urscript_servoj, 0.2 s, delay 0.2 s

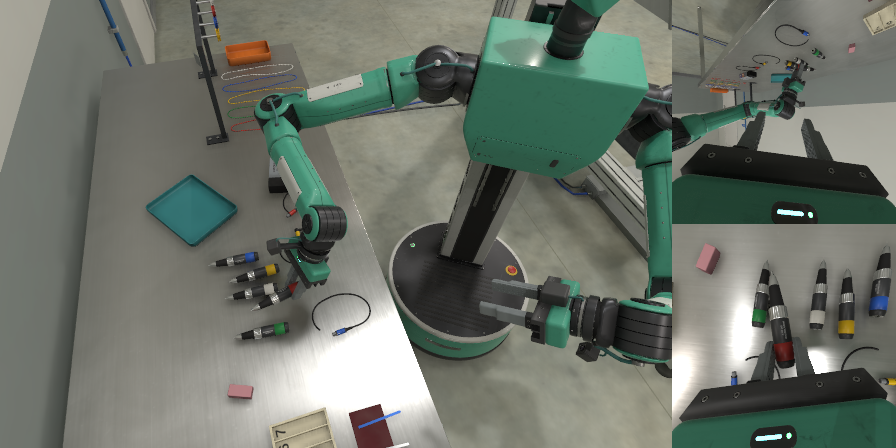R joints 55 65 -59 110 -128 90 82, 588 -440 79, 31 -28 -91, -67 -74 0, 25. L joints 58 15 -35 90 100 -81 125, 597 -51 288, -19 -90 -40, 93 -29 21, 52. Torso joints 638. Camera 999 -200 936, -57 -19 -80, -31 95 0
servoj([0.9644, 1.1418, -1.0334, 1.9256, -2.2379, 1.5704, 1.4328]) # right
rq_move(197) # right
servoj([1.0175, 0.2549, -0.6193, 1.5669, 1.7523, -1.4191, 2.1790]) # left
rq_move(134) # left
set_torso([0.638])

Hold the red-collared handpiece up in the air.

servoj([1.0048, 1.2118, -0.9984, 2.0062, -2.1323, 1.5049, 1.1474]) # right
rq_move(254) # right
servoj([0.9780, 0.1338, -0.5907, 1.4126, 1.8070, -1.4140, 1.7861]) # left
